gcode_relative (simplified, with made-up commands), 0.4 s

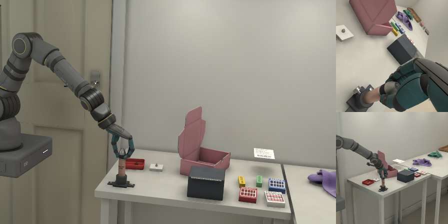R 546 -61 870, 0 0 -100, 99 15 0, 16, tips 12 26 104, 18 55 105, 3 53 105. Camera 1025 -1621 1428, -20 95 -24, 97 22 6

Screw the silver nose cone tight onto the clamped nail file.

G91 G1 X0.3 Y-0.2 Z-0.7 A0.1 B0.2 C-31.3 S0.8
M100 (thumb) 0.0 -1.2 0.0
M100 (index) 0.3 -1.1 -0.1
M100 (middle) -0.2 -1.0 0.1
